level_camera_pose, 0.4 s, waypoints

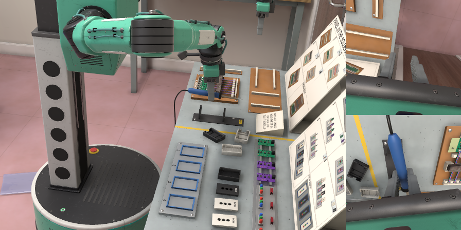R 151 761 1387, 8 100 0, 1 0 100, 16. L 368 687 1800, 1 100 0, 16 0 99, 32. Base. Camera 1621, 2 52 85, 100 -3 0
R538690597508600500501500600016 L592672700501600500516500599032 B500500500

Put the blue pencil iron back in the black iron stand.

R544698590523597497516500599008
